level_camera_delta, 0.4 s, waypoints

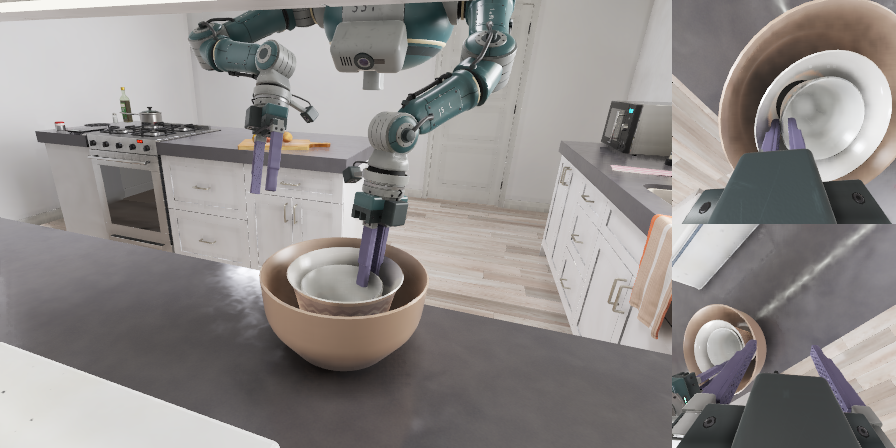R -128 182 662, -8 92 -39, -47 31 83, 80. L 56 297 540, -12 99 -10, -76 -16 -63, 11. Camera 391, 1 36 93, 100 -2 0

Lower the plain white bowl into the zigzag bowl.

R500500500500500500500 L506474504501500499499
